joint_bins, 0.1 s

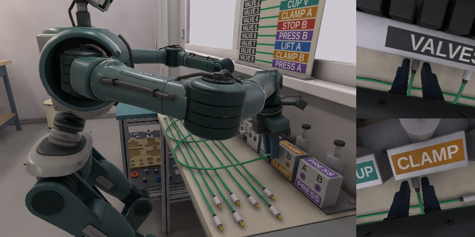R joints 83 50 -87 96 -104 80 -133, 531 -247 867, 22 0 -98, 0 -100 0, 20. L joints 87 17 -92 84 76 -82 69, 531 29 867, 21 0 -98, 1 -100 0, 20. Torso joints 332. Base. Camera 140 -765 1184, 20 92 -34, 98 -22 0

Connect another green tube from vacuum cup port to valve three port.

130 129 129 131 128 133 140 45 131 129 130 135 129 121 145 45 128 128 128 128
